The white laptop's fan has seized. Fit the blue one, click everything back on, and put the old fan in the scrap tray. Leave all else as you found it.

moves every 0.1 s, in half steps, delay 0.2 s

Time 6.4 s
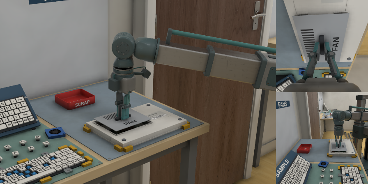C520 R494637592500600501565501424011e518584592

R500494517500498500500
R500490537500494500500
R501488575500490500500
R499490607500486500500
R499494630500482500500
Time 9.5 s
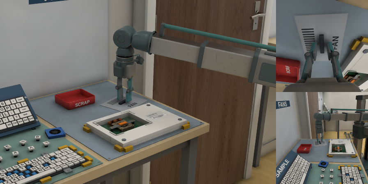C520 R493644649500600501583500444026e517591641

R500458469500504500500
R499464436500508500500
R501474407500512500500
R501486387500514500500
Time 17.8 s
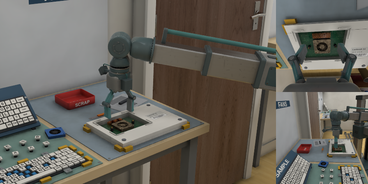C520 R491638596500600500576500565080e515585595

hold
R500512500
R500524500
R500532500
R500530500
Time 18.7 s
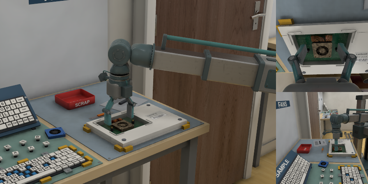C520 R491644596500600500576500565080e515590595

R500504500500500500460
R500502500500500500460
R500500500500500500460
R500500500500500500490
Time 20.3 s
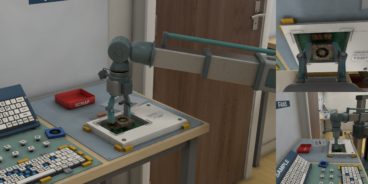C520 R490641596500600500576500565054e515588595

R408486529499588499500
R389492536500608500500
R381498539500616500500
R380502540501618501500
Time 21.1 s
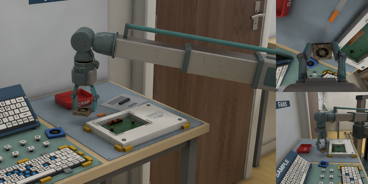C520 R460637606501600500594499467054e486583604

R482546507
R496548501
R500540500499502501500
R500528500
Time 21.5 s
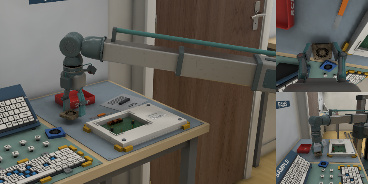C520 R452643608500600500583500445054e477588606

R500518500500500500510
hold
R500500500
R500498500
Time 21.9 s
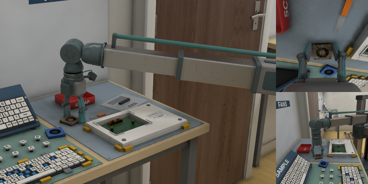C520 R452648609500600500583500444054e477593606

hold
hold
hold
hold
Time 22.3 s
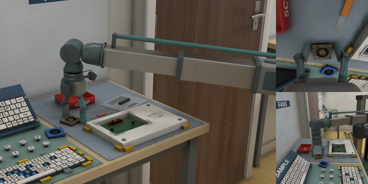C520 R452647608500600500583500444064e477593606

hold
R500490500
R500478500
R500466500
R499458499500502500500
R496456487500510500500
R492456469500520500500
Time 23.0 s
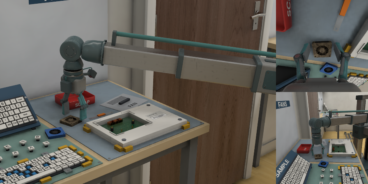C520 R452644608500600500583500444064e477590606

R482464436500538500500
R472474409500556500500
R467490392500566500500
R468502394500566500500
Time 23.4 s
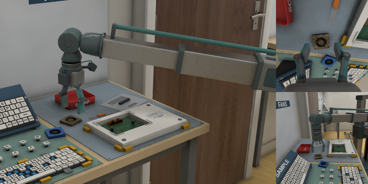C520 R451637604500600500577500436064e476584602

R474512414500554500500
R482516439500538500500
R490514467499522501500
hold
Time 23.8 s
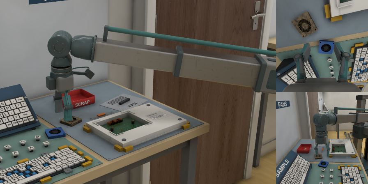C520 R446637587500600500549500413064e471583587

hold
hold
hold
R501516501
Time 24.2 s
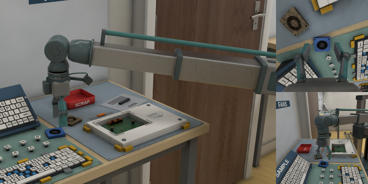C520 R445638583499600500540500408064e470584583

R501532501
R501544501
R500544500
R500534500
R500526500501500499460
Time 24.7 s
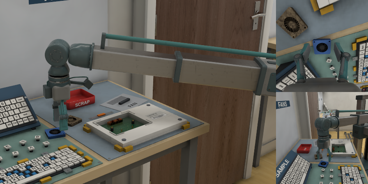C520 R445643583500600500540500408064e470588583

R500516500500500497460
R500510500500500500460
R500504500500500500460
R500504500500500500490
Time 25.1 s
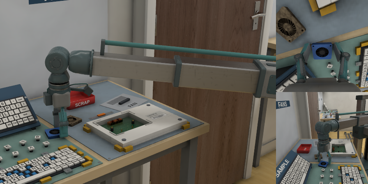C520 R445648583500600500540500408059e470593583

R500504500500500500490
R500504500500500500490
hold
hold
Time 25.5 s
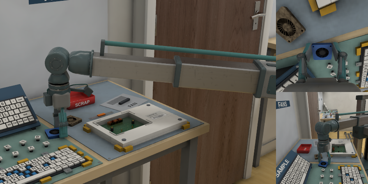C520 R445648583500600500540500408054e470593583

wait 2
R500492500
R500478500
R500458500
R503446500
R516450502500510500500
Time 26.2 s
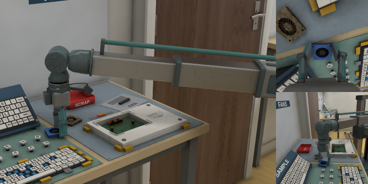C520 R445646583500600500540500408054e470592583

R535462504500524500500
R571474509500550500500
R603484513500572500500
R626492516500588500500
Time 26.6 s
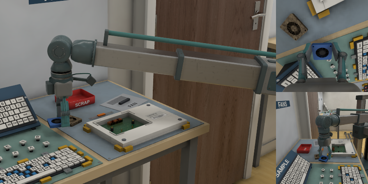C520 R448638583500600500532500405054e472585584

R634496516500594500500
R636498518499594499500
R634500516499594499500
R630504515499592499500
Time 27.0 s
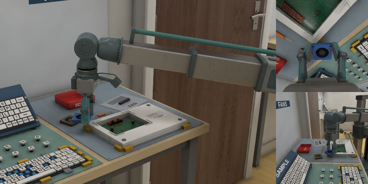C520 R469637586500600500483500401054e491583586

R622510515501586499500
R595516513501568499500
R565520509501548499500
R535524504500526500500
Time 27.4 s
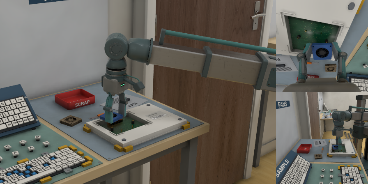C520 R490637588500600500436500423054e513584588

R516526502
R504520501
R500510500
hold
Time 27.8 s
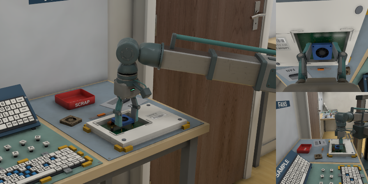C520 R497641589500600500425500434054e522587589

R500500500500500500500
hold
R500500500
R499504499
R499508499
R499514499
R499516499
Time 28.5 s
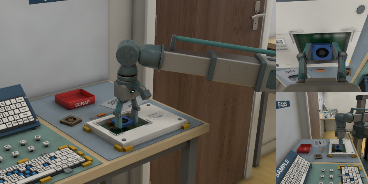C520 R497642589500600500425500434054e522589589

R501516499
R501516499
R500512500
R500508500
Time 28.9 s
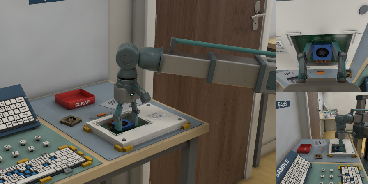C520 R497645589500600500425500434054e521591589

hold
hold
R500502500500500500510
R500500500
hold
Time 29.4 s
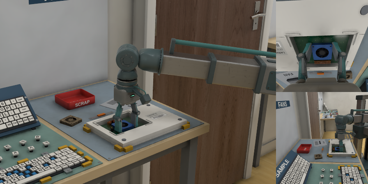C520 R497646589500600500425500434054e521592589

hold
hold
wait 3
R500492500
R500484500
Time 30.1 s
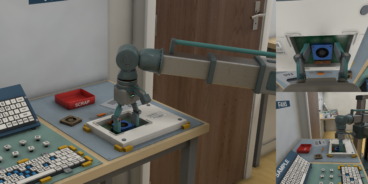C520 R497646589500600500425500434064e522592589

R500474500
R499468501500498500486
R493464510500486500500
R484460521500470500500
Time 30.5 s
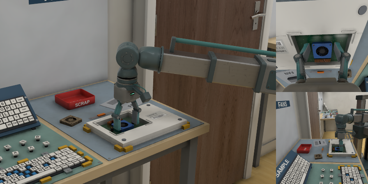C520 R497643589500600500425500434064e522590589

R469466542500440500500
R454474559500412500500
R446486573500392500500
R442494577500384500500
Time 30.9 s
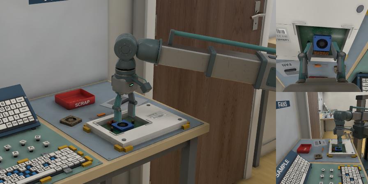C520 R494637592500600500436500423050e519584592

R440498579500382500500
R440502579500382500500
R443506576500386500500
R449510570501394501500
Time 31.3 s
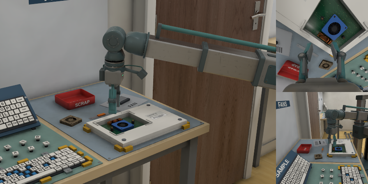C520 R485635604500600499495499400050e509582603

R460514556501416501500
R471516539501440501500
R484512521500466500500
hold
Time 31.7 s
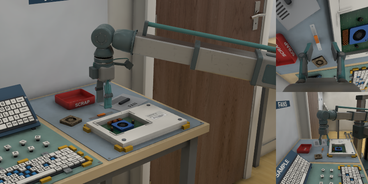C520 R476637617500600500554499416050e500583613

hold
hold
hold
R501516499
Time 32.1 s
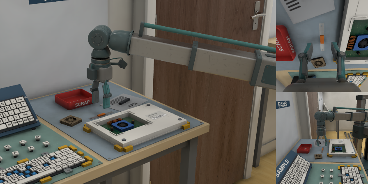C520 R474638619500600500566499424050e498585616

R501530499501500501500
R501540499
R500538500
R501530501
R500522500500500500460
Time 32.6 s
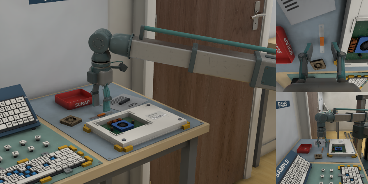C520 R474642619500600500566500424050e499588615

R500514500500500500460
R500510500500500500460
R500506500
R500504500500500500460
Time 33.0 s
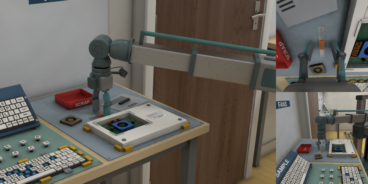C520 R474646619500600500566500424050e499592615

R500502500500500500469
hold
R500500500
hold
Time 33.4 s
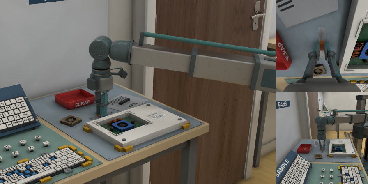C520 R474647619500600500566500424011e499593615

hold
hold
R500488500
R500476500
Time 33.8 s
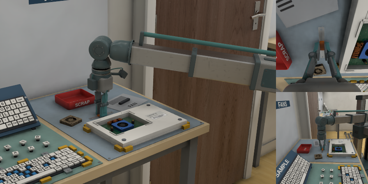C520 R474647619500600500566500424011e499593615

R500458500
R501450499
R507452490
R517464477
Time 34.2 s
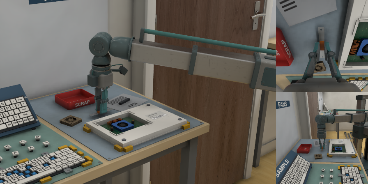C520 R474643619500600500566500424011e499590615

R534476452
R550484431
R561492417
R566498413
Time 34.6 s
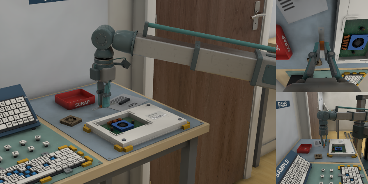C520 R478637614500600500566500424011e501584612

R563504415
R560506421
R546510438
R531512458
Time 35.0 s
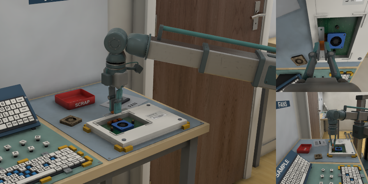C520 R488636600500600501566501424011e512583600

R516518476
R507522490
R503518497
hold
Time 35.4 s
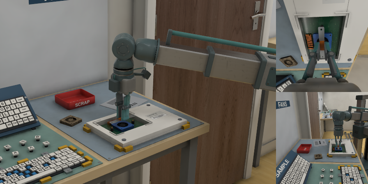C520 R494639593500600500566500425011e518585592

R500504500
hold
hold
hold
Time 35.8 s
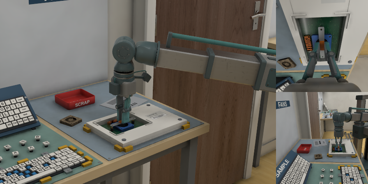C520 R494641593500600500566500424011e519587592

R499504499
R497508500
R497516500
R500520500
R500524500
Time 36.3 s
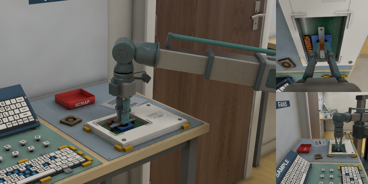C520 R494642592500600500566500424011e519588592

R500526500
R500526500
hold
R500516500
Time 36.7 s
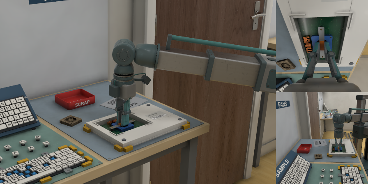C520 R494643592499600500566501424011e518589592

R500506500
R500500500
R500494500
hold
hold
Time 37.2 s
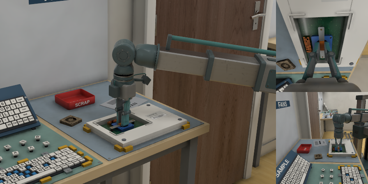C520 R494643593499600500566500424011e519589592

hold
R500496500500500500513
R500498500
hold
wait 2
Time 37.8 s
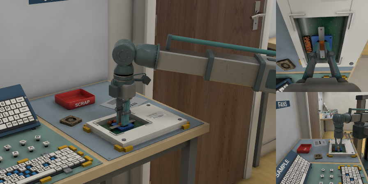C520 R494643592499600500566501424015e519589592

hold
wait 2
R500492500
R500484503500500500518
R500472514500498500500
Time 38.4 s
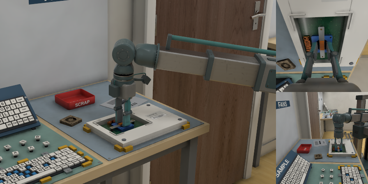C520 R494643592500600500566500424024e519589592

R500464531500496500500
R500466562500492500500
R499474591499488499500
R499486610499486499500
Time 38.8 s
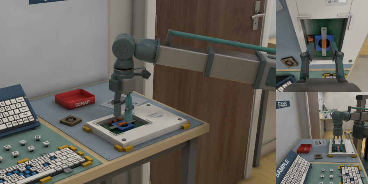C520 R493638596499600500567500425042e519585594

R499494619500484500500
R499498622501484499500
R499500622503484500500
R499500622501484499500
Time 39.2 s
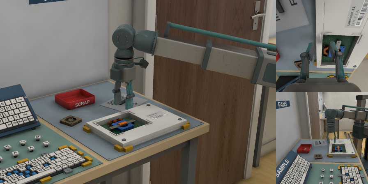C520 R493635614500600499573500431042e518583608

R501502620500484500500
R499504616500484500500
R499508607501486501500
R500514585501490501500
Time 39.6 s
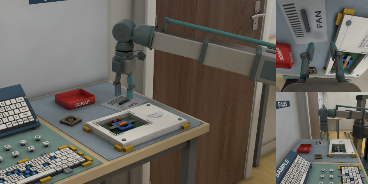C520 R493635634500600500579499438042e517582626

R501518558501492501500
R501514533
hold
hold
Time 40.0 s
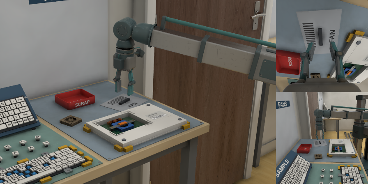C520 R493638648500600500582500443042e517584640

hold
hold
R499514499
R500528500
R500536500
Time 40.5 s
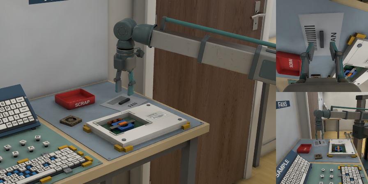C520 R493638649500600500583500444042e517585641

R500534500
R500528500
R500522500499500499460
R500516500499500499460
